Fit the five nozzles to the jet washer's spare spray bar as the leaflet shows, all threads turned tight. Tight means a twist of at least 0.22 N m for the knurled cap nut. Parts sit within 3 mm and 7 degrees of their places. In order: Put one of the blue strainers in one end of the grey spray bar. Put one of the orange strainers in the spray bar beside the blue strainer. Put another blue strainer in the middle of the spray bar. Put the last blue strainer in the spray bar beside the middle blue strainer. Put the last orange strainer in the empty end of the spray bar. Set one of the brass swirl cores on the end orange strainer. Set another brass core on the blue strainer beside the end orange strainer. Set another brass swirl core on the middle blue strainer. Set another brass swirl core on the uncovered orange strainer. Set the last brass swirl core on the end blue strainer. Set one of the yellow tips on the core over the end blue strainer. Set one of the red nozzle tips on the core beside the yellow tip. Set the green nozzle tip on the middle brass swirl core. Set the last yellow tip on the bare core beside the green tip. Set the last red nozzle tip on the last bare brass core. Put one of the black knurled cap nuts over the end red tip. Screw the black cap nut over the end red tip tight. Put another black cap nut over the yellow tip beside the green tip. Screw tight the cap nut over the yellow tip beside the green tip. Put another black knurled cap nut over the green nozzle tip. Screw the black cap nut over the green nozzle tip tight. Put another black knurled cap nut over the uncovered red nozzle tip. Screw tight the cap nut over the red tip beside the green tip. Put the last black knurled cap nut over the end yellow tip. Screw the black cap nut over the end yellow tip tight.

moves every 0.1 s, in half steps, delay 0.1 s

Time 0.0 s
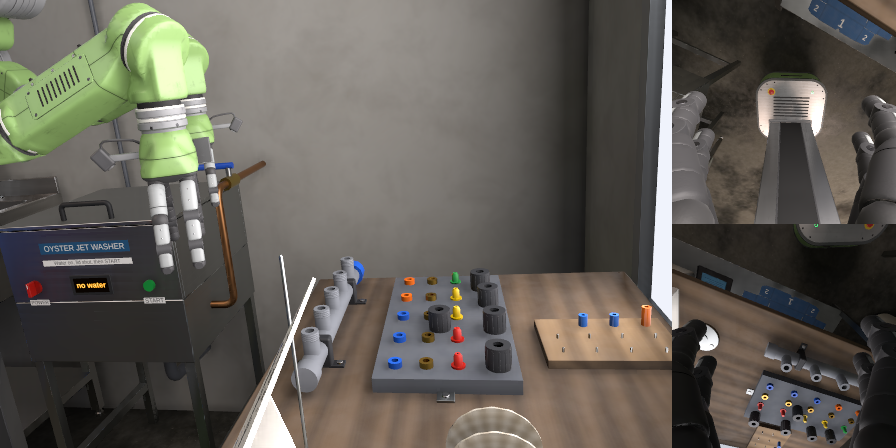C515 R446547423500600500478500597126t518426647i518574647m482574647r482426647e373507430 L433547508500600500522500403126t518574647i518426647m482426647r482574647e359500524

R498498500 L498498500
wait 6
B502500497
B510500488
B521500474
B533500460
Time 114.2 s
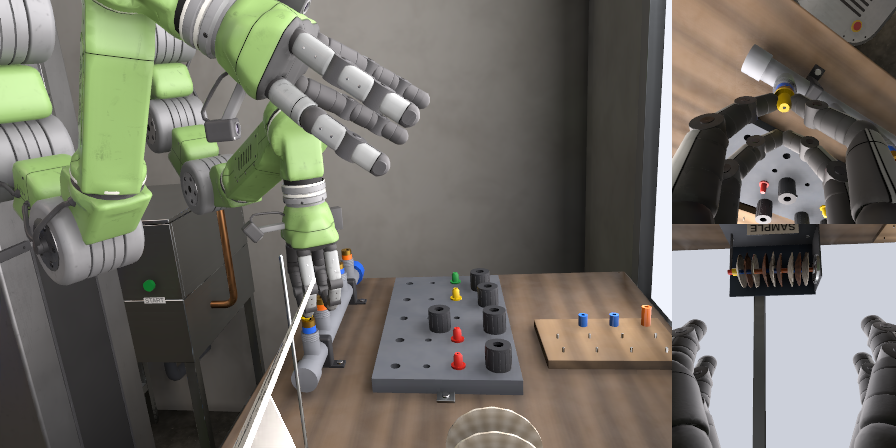C515 R511509357580557483521500598126t518426647i518574647m482574647r482426647e427534399 L486576434500600500468500595007t518511646i518488646m482494646r482505646e442539492

L501488504
hold
hold
hold
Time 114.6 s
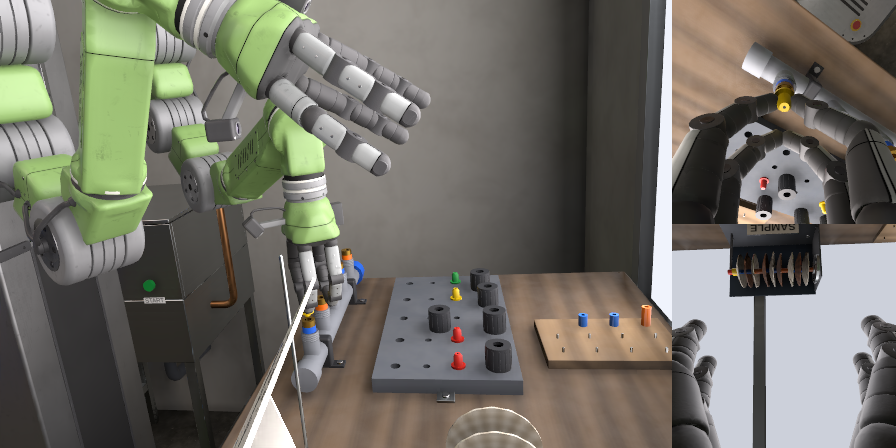C515 R511508357580557483521500598126t518426647i518574647m482574647r482426647e427534399 L486575434500600500468500595007t518511646i518488646m482494646r482505646e442538492

L499498503
hold
L499502503
L499504503
L499504503
L499502503
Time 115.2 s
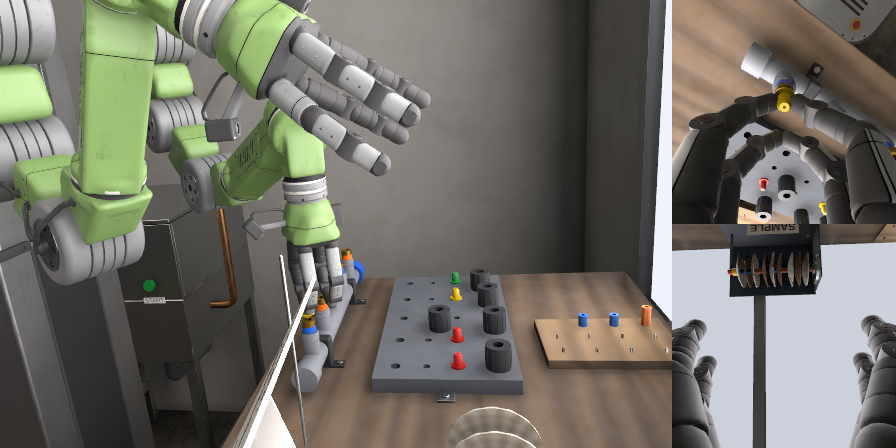C515 R511508357580557483521500598126t518426647i518574647m482574647r482426647e427534399 L487576434500600500468500595007t518511646i518488646m482494646r482505646e442539492

L498504501
L498506501
L499506503
L499506503
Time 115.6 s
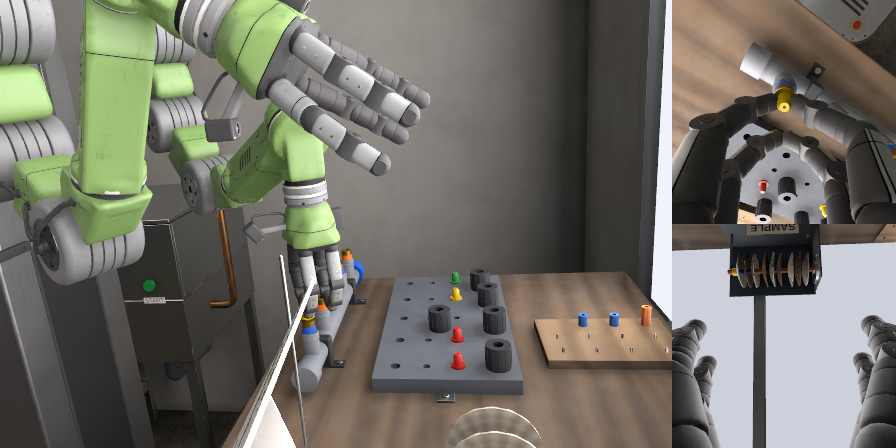C515 R511508357580557483521500598126t518426647i518574647m482574647r482426647e427534399 L486577434500600500468500595007t518511646i518488646m482494646r482505646e442540492

hold
hold
hold
Lt500495498i500507498m500506497r500494497
Lt500499500i500501500m500501500r500499500
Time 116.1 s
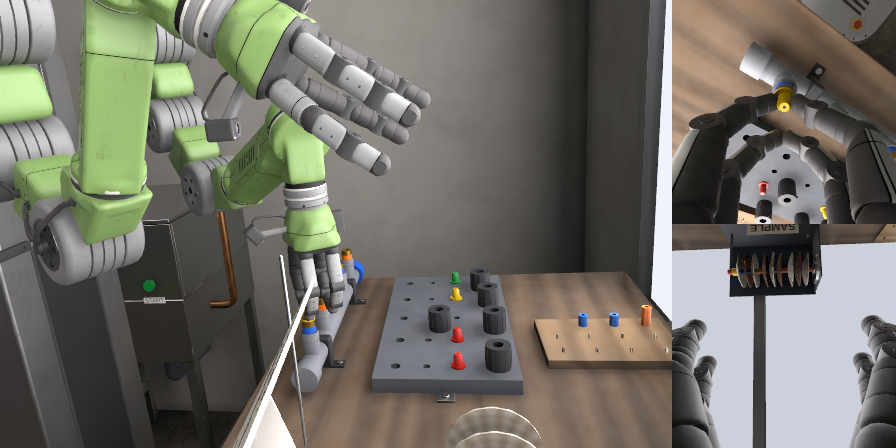C515 R511508357580557483521500598126t518426647i518574647m482574647r482426647e427534399 L487577434500600500468500595007t518512646i518488646m482494646r482505646e442540492

Lt500501500i500499500m500499500r500501500
Re504500499 Lt500502500i500499500m500498500r500501500e500490500
L499496503t500502499i500498499r500502499
L499490503t500503500i500497500m500497500r500503500
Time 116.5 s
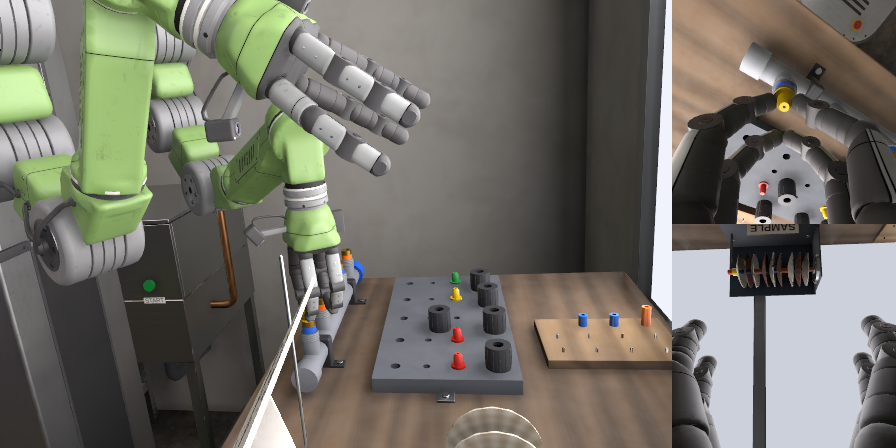C515 R511508357580557483521500598126t518426647i518574647m482574647r482426647e427534399 L487577434500600500468500595011t518514647i518486647m482491646r482507646e442539492

L499480503t500508500i500492500m500489500r500513500
L503472501500502500500t500510500i500489500m500485500r500516500
L520476496500508500500t500507500i500493500r500513500
L544486491500514500500
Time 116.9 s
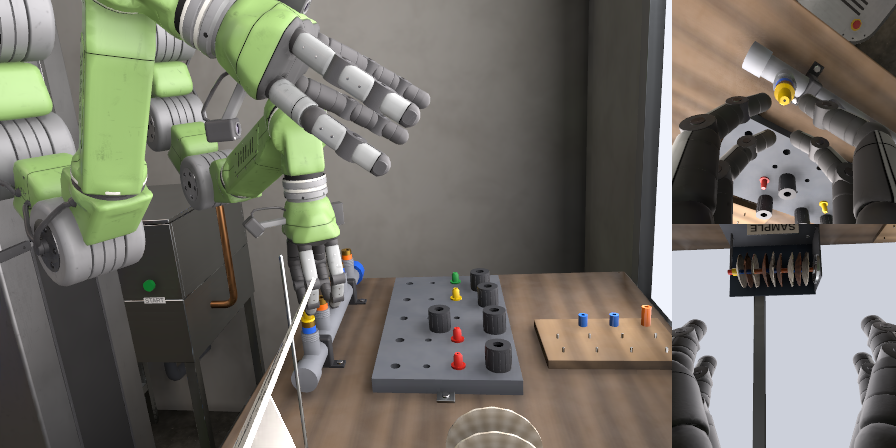C515 R511508357580557483521500598126t518426647i518574647m482574647r482426647e427534399 L487573434500600500469500595029t518523646i518478646m482480646r482519646e443536491

L571494485500520500500
L591502480500524500500
L606510474499528498500
L612518473499528498500
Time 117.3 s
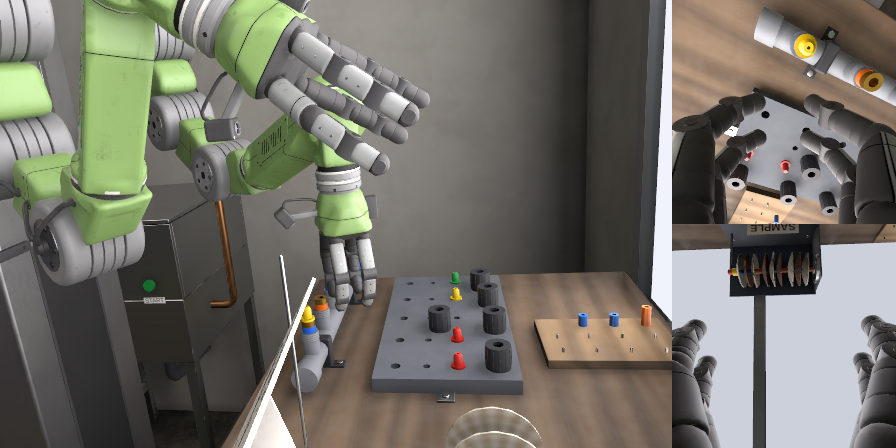C515 R511508357580557483521500598126t518426647i518574647m482574647r482426647e427534399 L501573430499600501481499598032t518524646i518476646m482476646r482524646e452532485

L605528476497528499500
L591536480497528499500
L565542485497528497500
L542544492497526497500
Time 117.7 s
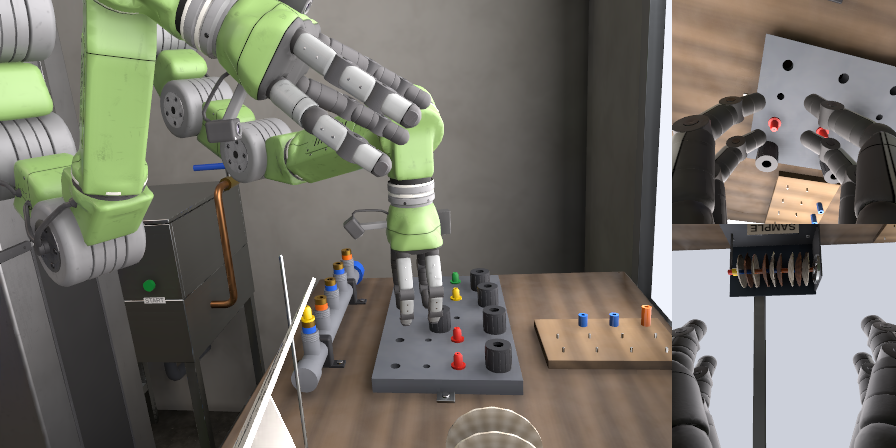C515 R511509357580557483521500598126t518426647i518574647m482574647r482426647e427534399 L525580424499600501505499600032t518524646i518476646m482476646r482524646e469521475

L518536497499522496500
L506524500499516496500
hold
hold
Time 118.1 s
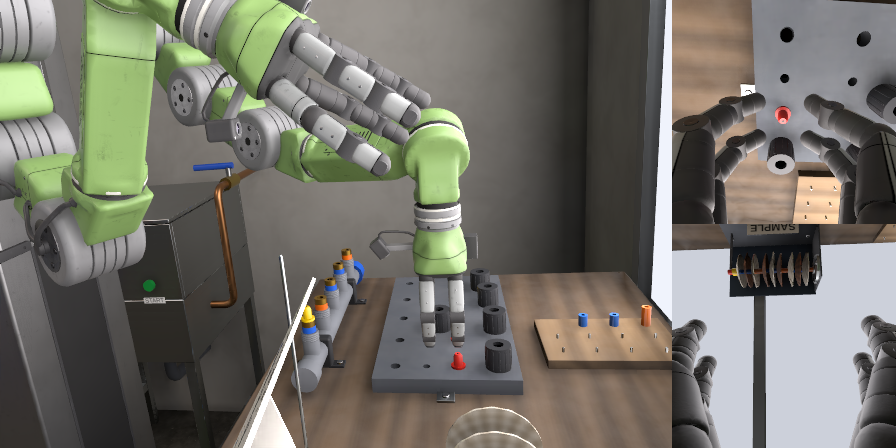C515 R511509357580557483521500598126t518426647i518574647m482574647r482426647e427534399 L529587423500600501518499598032t518524646i518476646m482476646r482524646e471520474

hold
L497512503498502501500t500495500i500504500m500504500r500496500
L496522501
L498528501t500495500i500504500
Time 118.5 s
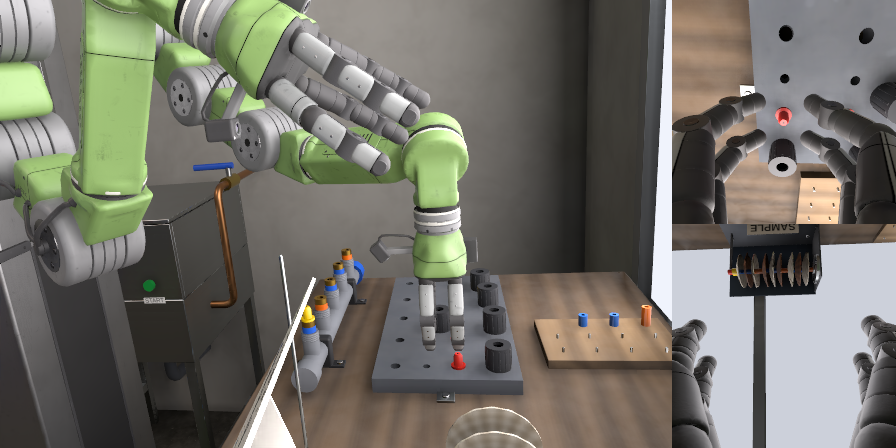C515 R511508357580557483521500598126t518426647i518574647m482574647r482426647e427534399 L529589423500600500520500598027t518521646i518478646m482478646r482522646e471520475

L499528503t500495500i500504500m500504500r500496500
L499524503t500496500i500504500m500504500
L499518503t500495500i500504500m500504500r500496500
L499508503t500495500i500505500m500504500r500496500
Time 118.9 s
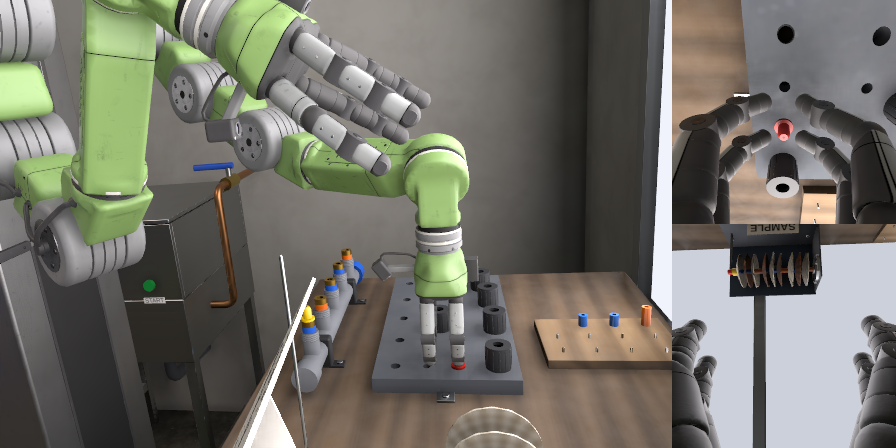C515 R511509357580557483521500598126t518426647i518574647m482574647r482426647e427534399 L529595423500600500520500598017t518516646i518483646m482482646r482518646e472519474

L497504503t500496500i500504500m500504500r500496500
Lt500495500i500505500m500504500r500496500
L497500503t500496500i500505500m500504500r500496500
Lt500495500i500505500m500504500r500496500
